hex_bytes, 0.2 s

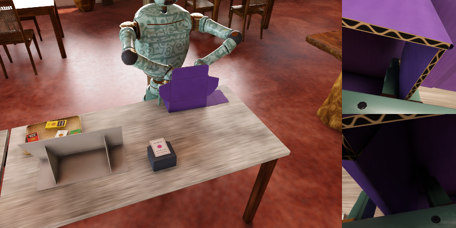R -33 994 1317, -15 90 -42, 93 27 25, 58. L 216 996 1392, 10 91 -39, 96 0 27, 2. Base. Camera 1020, 1 63 77, 100 -1 0

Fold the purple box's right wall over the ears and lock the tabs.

7EC8477AD6957F4885983800800800800800800FFF800800800
